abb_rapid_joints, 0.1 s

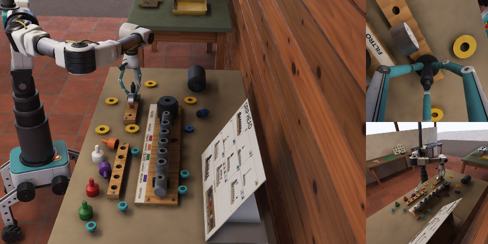R joints 109 64 -107 109 -87 83 121, 478 -271 55, 0 0 -100, -23 97 0, 18, tips 0 -15 199, 13 8 199, -14 8 200. Torso joints 269. Base. Camera 161 -1888 1024, 27 78 -56, 95 -31 2
MoveAbsJ [108.7,64.3,-106.6,109.2,-87.0,83.4,120.8], vmax, fine, tool0;
g_MoveTo 17.8;
Set_thumb [0.0,-14.9,199.5];
Set_index [13.3,7.7,199.4];
Set_middle [-13.5,7.8,199.6];
Set_torso [268.6];
Set_base [0.0,0.0,0.0];

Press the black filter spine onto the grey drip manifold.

MoveAbsJ [111.5,64.6,-104.5,108.3,-84.4,87.4,119.5], vmax, fine, tool0;
g_MoveTo 0.8;
Set_thumb [0.0,5.1,191.4];
Set_index [-12.6,-7.2,187.5];
Set_middle [12.5,-7.1,187.6];
Set_base [0.0,0.1,0.0];
